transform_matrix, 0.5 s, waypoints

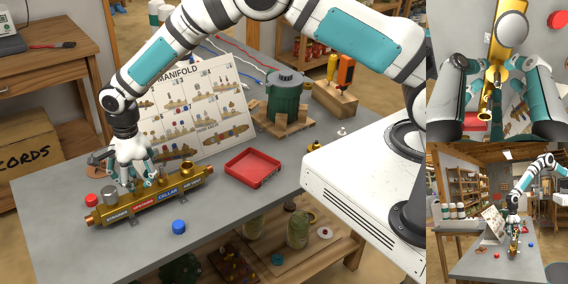R 531 428 118, 0 0 -100, 75 -66 0, 48, tips 0 -32 147, 30 -10 147, 19 26 147, -19 26 147, -30 -10 147. Base. Camera -231 634 783, 70 -41 -59, -53 -85 -4
matrix: 0.657 0.754 -0.001 0.531 0.754 -0.657 -0.003 0.428 -0.003 0.001 -1.000 0.118; gripper: 0.048; thumb: 0.000 -0.032 0.147; index: 0.030 -0.010 0.147; middle: 0.019 0.026 0.147; ring: -0.019 0.026 0.147; little: -0.030 -0.010 0.147
base: 0.000 0.000 0.000

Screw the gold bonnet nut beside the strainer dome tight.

matrix: 0.657 0.754 -0.003 0.531 0.754 -0.657 -0.005 0.429 -0.006 0.001 -1.000 0.101; gripper: 0.046; thumb: 0.000 -0.030 0.147; index: 0.028 -0.009 0.147; middle: 0.018 0.024 0.147; little: -0.028 -0.009 0.147
